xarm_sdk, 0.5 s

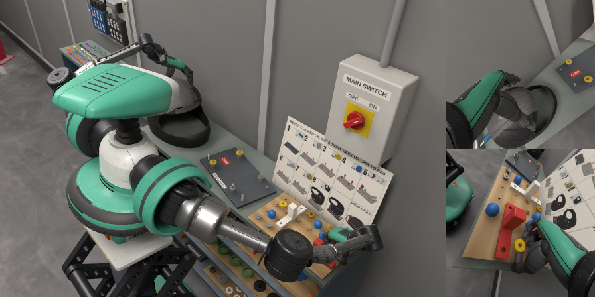R 497 -431 6, 0 0 -100, 28 96 0, 22, tips 16 21 106, 17 72 107, 6 44 74, -10 40 66, -21 39 60. L 464 379 311, -1 1 -100, -99 16 1, 96, tips 15 12 123, 21 -106 124, 4 -106 125, -13 -107 122, -28 -104 102. Base. Camera -300 -809 1095, 50 60 -62, 76 -65 0
right.set_servo_cartesian([496.9, -431.1, 6.0, -179.9, 0.0, 163.5])
right.set_gripper_position(196)
right.move_thumb(16.3, 20.9, 106.0)
right.move_index(16.6, 72.5, 107.4)
right.move_middle(6.4, 43.6, 73.9)
right.move_ring(-9.5, 40.1, 66.4)
right.move_little(-21.2, 38.9, 59.7)
left.set_servo_cartesian([464.4, 378.7, 310.7, 179.5, 0.3, -99.3])
left.set_gripper_position(850)
left.move_thumb(15.1, 12.0, 123.1)
left.move_index(21.1, -105.7, 124.2)
left.move_middle(4.0, -106.2, 125.3)
left.move_ring(-12.5, -106.9, 121.6)
left.move_little(-28.1, -104.4, 102.2)
base.move(0.0, 0.0, 0.0)

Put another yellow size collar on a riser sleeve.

right.set_servo_cartesian([496.7, -431.7, 1.5, -180.0, 0.1, 163.4])
right.set_gripper_position(180)
right.move_thumb(17.3, 22.9, 106.7)
right.move_index(16.8, 70.3, 108.5)
right.move_middle(6.4, 43.4, 73.5)
right.move_ring(-9.6, 40.6, 65.9)
right.move_little(-21.0, 39.3, 59.5)
left.set_servo_cartesian([464.2, 378.8, 310.9, 179.5, 0.3, -99.3])
base.move(-0.1, 0.0, 0.0)
